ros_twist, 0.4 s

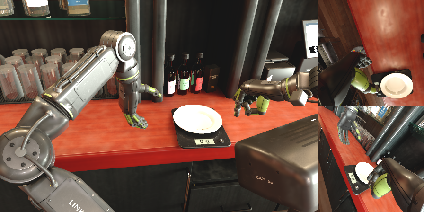R 376 -57 1244, 19 28 -94, 74 59 33, 0, tips 21 45 80, 18 48 124, 6 44 75, -10 40 67, -22 38 60. L 438 191 1237, 27 -74 -62, 21 -58 79, 73, tips 15 -3 124, 21 -90 126, 4 -91 126, -13 -91 121, -28 -92 108. Camera -146 256 1628, 83 -13 -55, -14 -99 3

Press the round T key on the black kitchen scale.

right_twist: {linear: {x: -0.003, y: -0.001, z: 0.004}, angular: {x: 0.00, y: 0.00, z: 0.00}}
right_gripper: {position: 0.000}
right_thumb: {thumb_x: 0.000, thumb_y: 0.000, thumb_z: 0.000}
right_index: {index_x: 0.000, index_y: 0.000, index_z: 0.000}
right_middle: {middle_x: 0.000, middle_y: 0.000, middle_z: 0.000}
right_ring: {ring_x: 0.000, ring_y: 0.000, ring_z: 0.000}
right_little: {little_x: 0.000, little_y: 0.000, little_z: 0.000}
left_twist: {linear: {x: 0.000, y: 0.000, z: 0.000}, angular: {x: 0.00, y: 0.00, z: 0.00}}
left_gripper: {position: 0.073}
left_thumb: {thumb_x: 0.000, thumb_y: 0.000, thumb_z: 0.000}
left_index: {index_x: 0.000, index_y: 0.000, index_z: 0.000}
left_middle: {middle_x: 0.000, middle_y: 0.000, middle_z: 0.000}
left_ring: {ring_x: 0.000, ring_y: 0.000, ring_z: 0.000}
left_little: {little_x: 0.000, little_y: 0.000, little_z: 0.000}
